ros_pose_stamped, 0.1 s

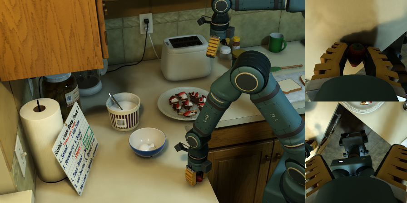R 510 -105 363, 0 0 -100, 0 -100 0, 87. L 413 237 16, 0 0 -100, -30 -96 0, 26. Camera -34 1142 1040, 47 -68 -56, -84 -55 -4
right_pose: {position: {x: 0.5097, y: -0.1049, z: 0.3629}, orientation: {x: -1.000, y: 0.000, z: 0.000, w: 0.000}}
right_gripper: {position: 0.0870}
left_pose: {position: {x: 0.4127, y: 0.2366, z: 0.0158}, orientation: {x: -0.989, y: 0.150, z: 0.000, w: 0.001}}
left_gripper: {position: 0.0264}

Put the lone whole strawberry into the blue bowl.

right_pose: {position: {x: 0.5095, y: -0.1050, z: 0.3631}, orientation: {x: -1.000, y: 0.000, z: 0.000, w: 0.000}}
left_pose: {position: {x: 0.4127, y: 0.2366, z: 0.0398}, orientation: {x: -0.989, y: 0.150, z: -0.001, w: 0.001}}
left_gripper: {position: 0.0230}
